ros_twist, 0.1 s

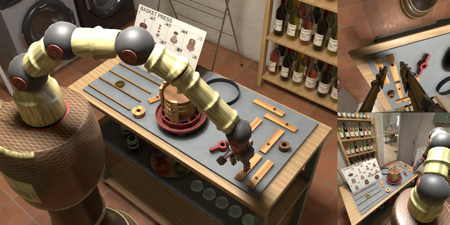R 275 -678 100, 30 3 -95, 38 91 15, 39. Base. Camera -622 -974 1315, 59 39 -71, 49 -87 -7

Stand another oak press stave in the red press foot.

twist: {linear: {x: -0.005, y: -0.130, z: -0.070}, angular: {x: -0.34, y: -0.05, z: 0.31}}
gripper: {position: 0.039}
cmd_vel: {linear: {x: 0.000, y: 0.000}, angular: {z: 0.00}}
